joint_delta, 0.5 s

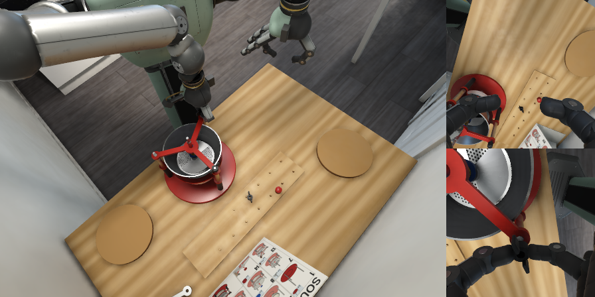R joints 124 7 -102 129 -62 22 21, 312 18 205, -2 -1 -100, -97 -23 2, 11, tips 0 -15 129, 23 87 141, 0 14 130, -23 83 144. L joints 159 54 -121 136 -84 45 29, 344 261 353, 0 0 -100, 71 70 0, 40, tips 0 29 129, 23 -102 129, 0 -28 130, -23 -102 129. Torso joints 779. Base. Camera 766 -39 873, -42 10 -90, 37 93 -7

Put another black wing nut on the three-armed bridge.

R486494487500503478500489t500507497i500500500m500488494r500505496 Lt500500499i500500501m500499500r500500500
